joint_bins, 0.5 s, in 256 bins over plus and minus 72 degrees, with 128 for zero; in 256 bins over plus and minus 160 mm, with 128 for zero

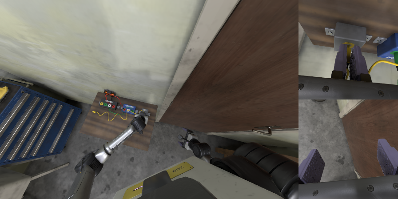R joints -58 -6 10 129 21 -46 106, 116 -250 83, 48 9 -87, 72 -61 33, 94. L joints 21 18 -73 98 6 -64 42, 370 -31 62, 41 -29 -86, 57 82 0, 10. Torso joints 639. Base. Camera 211 -20 856, 32 -12 -94, -36 -93 0

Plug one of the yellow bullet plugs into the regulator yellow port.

128 128 128 128 128 128 128 255 126 128 128 124 126 132 128 0 128 128 128 128
